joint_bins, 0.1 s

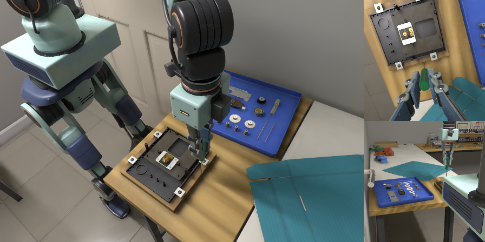R joints -27 47 -50 96 42 57 146, 547 -71 144, 0 0 -100, 7 100 0, 16. Torso joints 389. Base. Camera 701 -335 585, -39 52 -75, 84 54 -6

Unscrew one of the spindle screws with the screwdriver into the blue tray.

125 122 123 130 124 132 132 0 128 128 128 128
